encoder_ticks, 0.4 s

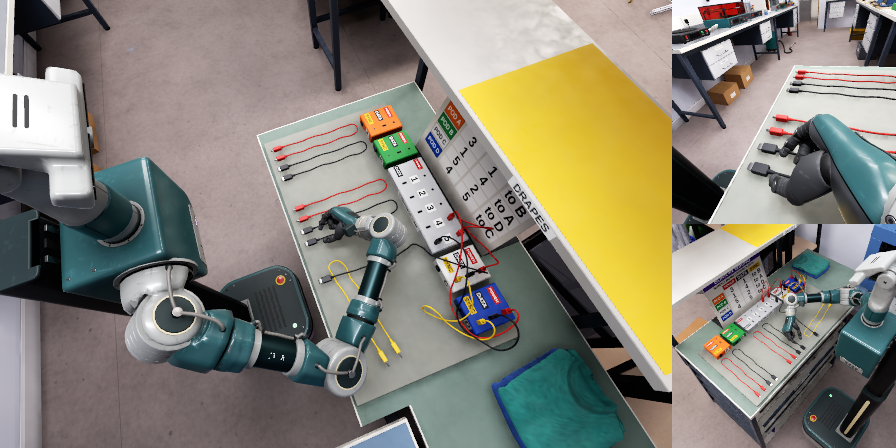R joints 47 30 -61 90 106 -85 -26, 371 14 873, -67 1 -75, 1 100 0, 14, tips 15 26 124, 15 67 125, 7 43 74, -10 41 66, -21 39 59. Torso joints 705. Base. Camera 330 -315 1723, 9 37 -92, 93 -36 -5
2580,2395,1354,3075,3259,1081,1748,14,15,26,124,15,67,125,7,43,74,-10,41,66,-21,39,59,705,0,0,2048

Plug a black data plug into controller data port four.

2542,2416,1332,3119,3239,1123,1746,14,16,27,124,15,68,125,7,43,74,-10,41,65,-21,39,59,704,0,0,2048
